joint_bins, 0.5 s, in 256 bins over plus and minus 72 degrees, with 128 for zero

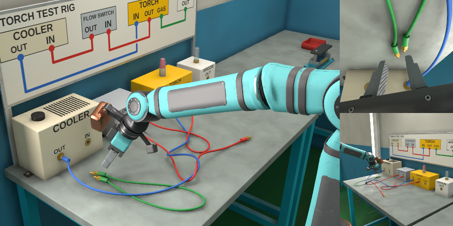R joints 22 -6 120 19 39 -36, 647 -183 65, 52 2 -86, -4 100 -1, 32. Camera 220 771 750, 22 -86 -45, -97 -26 2

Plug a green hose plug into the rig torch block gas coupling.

120 126 133 110 120 164 47
